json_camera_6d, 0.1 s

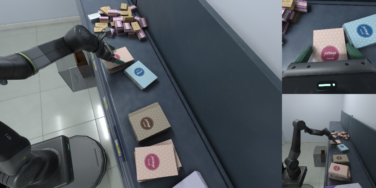R -128 -208 705, 51 5 86, 51 79 -35, 104. Camera 603, 11 -45 -89
{"arm": {"position": [-0.128, -0.208, 0.705], "rotation": [0.697, -0.611, -0.376, 0.506, 0.790, -0.346], "gripper": 0.104}}

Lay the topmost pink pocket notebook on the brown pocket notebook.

{"arm": {"position": [-0.127, -0.206, 0.704], "rotation": [0.697, -0.611, -0.375, 0.505, 0.790, -0.347], "gripper": 0.100}}
